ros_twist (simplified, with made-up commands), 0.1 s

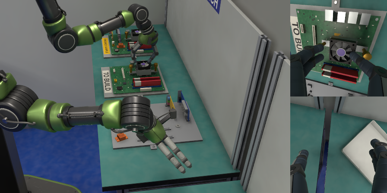R 697 -105 167, 60 13 -79, 52 -81 26, 126, tips 0 -75 146, 12 74 147, -12 74 147. L 411 545 86, -18 -8 -98, 89 42 -19, 54, tips 0 32 145, 12 -39 146, -12 -39 147. Base. Camera 806 -868 920, -21 79 -58, 96 27 2

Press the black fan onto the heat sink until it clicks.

right_twist: {linear: {x: 0.000, y: 0.000, z: 0.000}, angular: {x: 0.00, y: 0.00, z: 0.00}}
right_gripper: {position: 0.126}
right_thumb: {thumb_x: 0.000, thumb_y: 0.000, thumb_z: 0.000}
right_index: {index_x: 0.000, index_y: 0.000, index_z: 0.000}
right_middle: {middle_x: 0.000, middle_y: 0.000, middle_z: 0.000}
left_twist: {linear: {x: 0.000, y: 0.000, z: 0.000}, angular: {x: 0.00, y: 0.00, z: 0.00}}
left_gripper: {position: 0.059}
left_thumb: {thumb_x: 0.000, thumb_y: 0.017, thumb_z: -0.001}
left_index: {index_x: 0.000, index_y: 0.000, index_z: 0.000}
left_middle: {middle_x: 0.000, middle_y: 0.000, middle_z: 0.000}
cmd_vel: {linear: {x: 0.000, y: 0.000}, angular: {z: 0.00}}
